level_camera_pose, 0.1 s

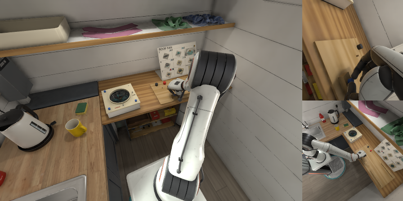R 200 691 719, 22 93 30, -71 -5 70, 0, tips 25 50 153, 26 81 155, 9 61 100, -14 57 89, -30 57 80. Camera 725, 0 73 69, 100 0 0
R550673430522593530429495570000t500500500i500500500m500500500r500500500l500500500

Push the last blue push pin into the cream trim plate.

R549667430t501508497i501492496m500500496r500501496l501501498
